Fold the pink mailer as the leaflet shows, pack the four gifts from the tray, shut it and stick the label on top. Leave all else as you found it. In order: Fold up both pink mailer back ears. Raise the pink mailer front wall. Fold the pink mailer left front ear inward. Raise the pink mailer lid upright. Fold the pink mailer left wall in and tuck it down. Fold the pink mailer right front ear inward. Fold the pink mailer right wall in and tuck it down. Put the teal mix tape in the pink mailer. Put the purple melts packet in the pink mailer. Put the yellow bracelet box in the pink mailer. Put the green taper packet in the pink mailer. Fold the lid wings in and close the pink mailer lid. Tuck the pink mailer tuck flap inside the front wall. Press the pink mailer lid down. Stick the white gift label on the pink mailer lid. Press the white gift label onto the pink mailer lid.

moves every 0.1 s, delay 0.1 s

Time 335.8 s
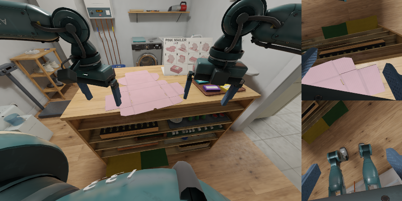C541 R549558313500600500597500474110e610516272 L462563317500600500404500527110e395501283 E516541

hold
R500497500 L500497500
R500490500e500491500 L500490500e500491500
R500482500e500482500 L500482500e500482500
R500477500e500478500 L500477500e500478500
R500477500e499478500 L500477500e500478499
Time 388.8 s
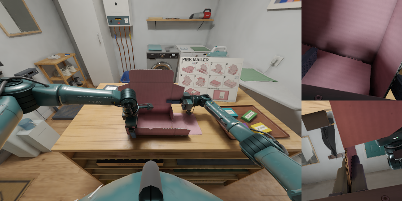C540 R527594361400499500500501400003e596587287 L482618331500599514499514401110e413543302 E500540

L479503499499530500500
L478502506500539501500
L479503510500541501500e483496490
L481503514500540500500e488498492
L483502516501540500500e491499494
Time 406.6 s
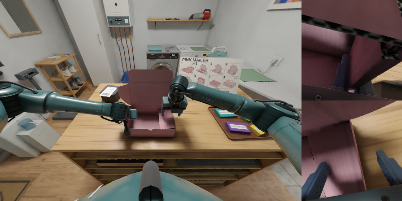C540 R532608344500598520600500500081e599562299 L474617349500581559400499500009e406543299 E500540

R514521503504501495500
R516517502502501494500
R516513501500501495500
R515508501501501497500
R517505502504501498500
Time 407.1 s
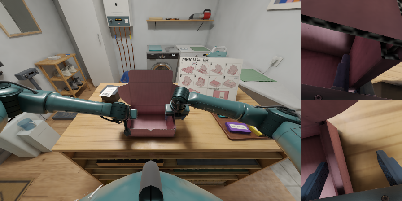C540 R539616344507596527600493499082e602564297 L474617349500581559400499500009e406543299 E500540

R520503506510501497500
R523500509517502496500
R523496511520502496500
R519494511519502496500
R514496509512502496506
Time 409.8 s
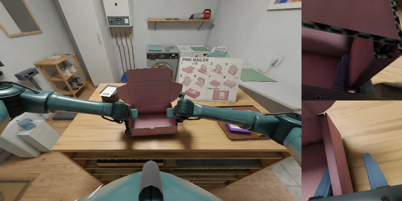C540 R538615348503583555600495502035e607566292 L475617348500581559400502499009e407544299 E500540

R508503507
R510506507
R510508507
R510509507
R509510506502504497506
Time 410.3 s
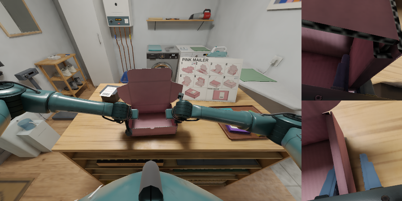C540 R538616348503583556600495502028e606567293 L475617348499581559400500498009e407544299 E500540

R509511506
R508512506
R507513506
hold
hold
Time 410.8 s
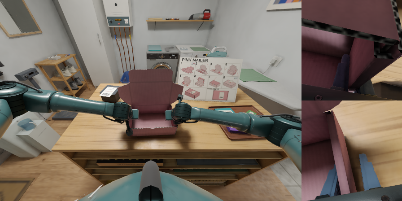C540 R537618349503582557600495502027e606568293 L475617349498581559400499498009e408544300 E500540

hold
R503508506497502499540 L494513497498502499524
R500503506494500501540 L495512497498501499500
R496498505493499502540 L497507498500500498500
R493490501493498503540 L500502499501499499500
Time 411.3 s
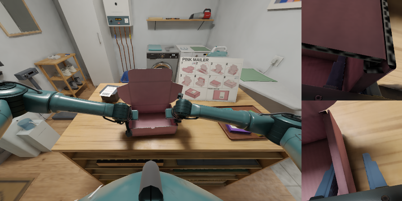C540 R537618349501586551600497503042e606567292 L474619347497582557400499497026e408544299 E500540

R495474491496498502540 L502501498
R499460480499499501500 L502497496500499500500
R502454475 L502481487
R506456476 L502464479
R523470483 L500456475500500499500
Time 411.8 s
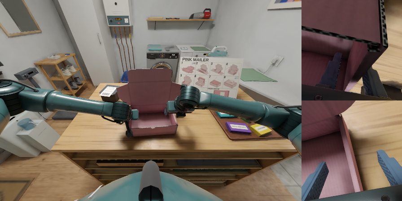C540 R536600341497588547600500505086e608560293 L475613343497582557400499495033e408542299 E500540

R540486492500502500500 L498458476498498497500
R545499501499510501500 L490466483491491490500
R541506507497518502500 L481475490484485483500
R538509511497522502500 L475480495481482480500
R538509511497523502500 L475483497481481479500
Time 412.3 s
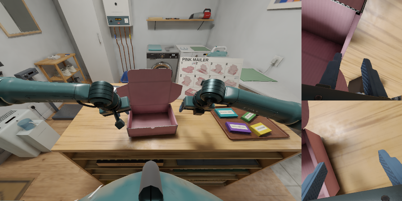C540 R557596340504589545599502487086e620555283 L469594333505590543404515478033e397533290 E500540

R539509510497523502500 L477484498481481479500
R538509510498523502500 L478485499481481479500
R538510510498523502500 L479485502480481479500
R538510510497522503500 L482486505480481479500e488503483
R538509510497522503500 L486487509481481479500
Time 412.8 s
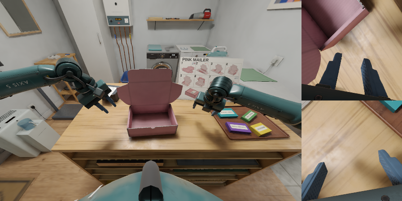C540 R578601346518592535584504445086e624556278 L457585333532594515431534436033e383536275 E500540

R538508511498522502500 L489487513481481479500
R538508511498522502500 L492488517480481479500
R538509510497523502500 L495489521481482479500
R538510509497523502500 L496489522481482479500
R537509510498522502500 L496489522481481479500
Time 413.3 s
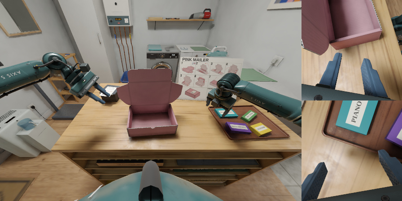C540 R599606352525595520552504415086e625556277 L452578342565576501473524407033e382539273 E500540

R538508510498522502500 L496489522481481479500
R538508510498522502500 L496490520482483481500
R537509510498522502500 L498494512489489488500
R535508509498520501500 L500499504
R521504506499512501500
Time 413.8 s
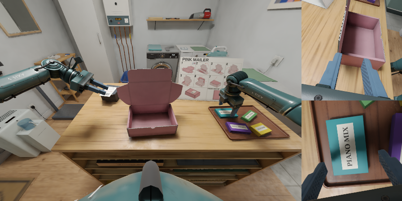C540 R620610357526596504512501401086e621557281 L450574351585553504505499400033e384544276 E500540

R507501503500504500500 L500500500
hold
hold
hold
hold
R500500499
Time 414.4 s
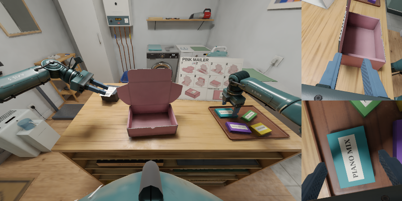C540 R623611359526597501505500400086e619557284 L450574351585553504505500400033e383544276 E500540

hold
hold
hold
R497511500
R494521499500501500500
R495521499 L500500500
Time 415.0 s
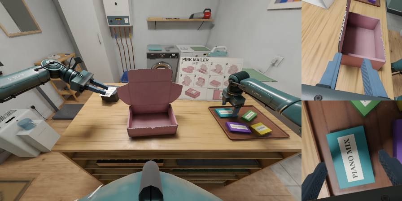C540 R623613358526597502505500400086e619558283 L450574351585553504505500400033e384544276 E500540

R498516500
R500509500
hold
hold
hold
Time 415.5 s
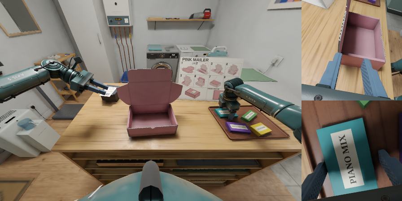C540 R622620358526597501504500400086e618561284 L450574351585553504505500400033e383544276 E500540

R500500500500500500460
R500500500500500500460
R500500500500500500460
R500500500500500500460
R500500500500500500490
R500500500500500500490
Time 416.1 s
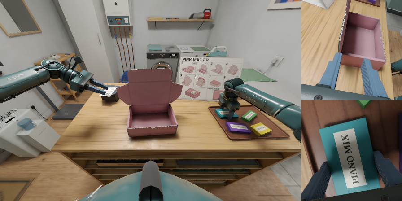C540 R622620358526597501504500400070e618561284 L450574351585553504505500400033e383544276 E500540

R500500500500500500490
hold
R500497500
R500492500
R499479500
R498461500
R489454498500496500500
R474462495500490500500
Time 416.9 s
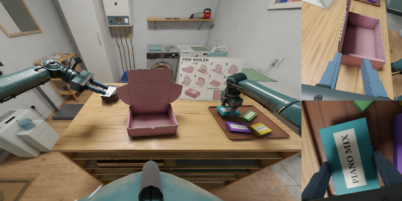C540 R621611358526597501504500400070e619557283 L450574351585553504505500400033e383544276 E500540

R460476492499486500500
R451488490499483500500 L500500500
R448494489500481500500
R447496488500480501500
R447497488499481501500
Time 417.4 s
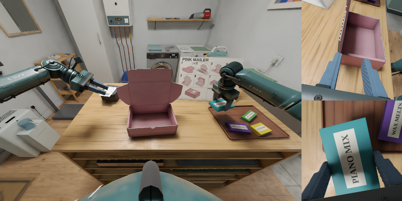C540 R599598353525596509532500405070e621554283 L450574351585553504504500400033e383544276 E500540

R447497489499481500500
R446496489500480500500 L500500500
R446496489500481501500
R446496489500481501500
R447496489500481500500
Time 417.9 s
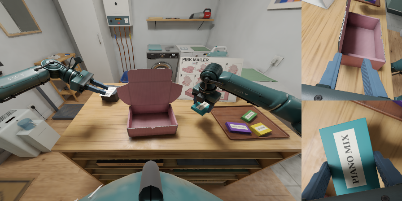C540 R567596346519597518567500425070e613556290 L450574351585553504505500400033e383544276 E500540

R446497490500480500500e478494519
R446498491499480500500e475492520
R446497493499481500500
R446498495500481501500
R446499495500481501500
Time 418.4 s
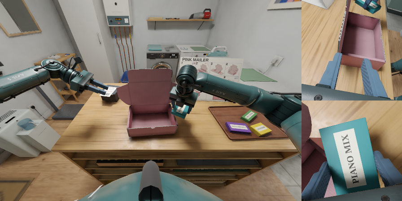C540 R541594341513597522588499452070e601554299 L450574351585553504505500400033e383544276 E500540

R446499496500481500500
R446499497500481500500
R447499497500481501500
R447502496501481501500
R449506497501481500500
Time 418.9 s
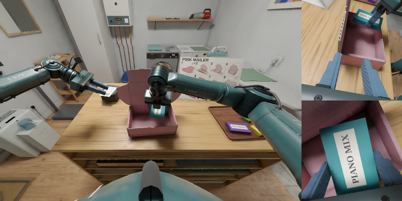C540 R511594339504597525599500487070e581553308 L450574351585553504505500400033e383544276 E500540

R460517499500485500500
R479532502500493501500
R493544504500498501500
R499547505e499525495
R501540503e499523495
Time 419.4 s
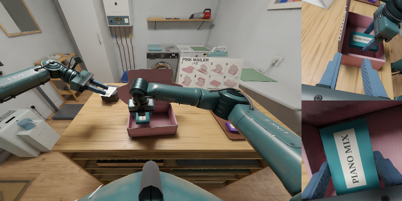C540 R494607339498597525600500508070e567558309 L450574351585553504505500400033e383544276 E500540

R501527501
R501514500
hold
hold
R500500500
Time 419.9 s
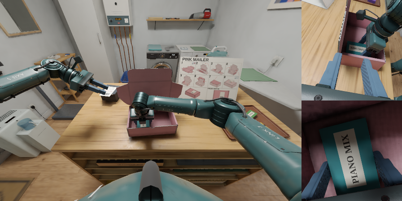C540 R494620340498597526600500508070e567565307 L450573351585553504505500400033e383544276 E500540

hold
R500500500500500500515
hold
hold
hold
R500488499
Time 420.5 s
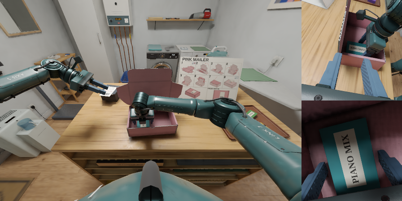C540 R494620340498597526600500508085e567565307 L450573351585553504505500400033e383544276 E500540

R500466498
R501451496
R502448495
R513456496500505500500
R532472496500512500500
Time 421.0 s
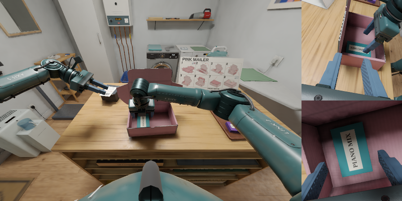C540 R494602338498597526600500508085e568555309 L450573351585553504505500400033e383544276 E500540

R546487497500518500500e532498495
R551496498500520500500e538504491
R552501497499520500500e538501489
R553502497499520499500e541490487
R554501498500521499500
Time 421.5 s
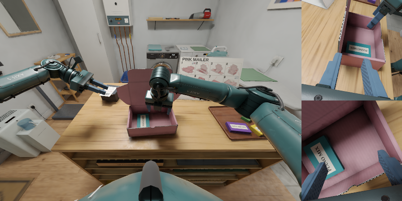C540 R518594336505597525597501477085e587553306 L450573351585553504505500400033e383544276 E500540

R553501498500521500500
R553502497499521500500
R554502497499520500500
R553502497500520499500
R553503497500520499500
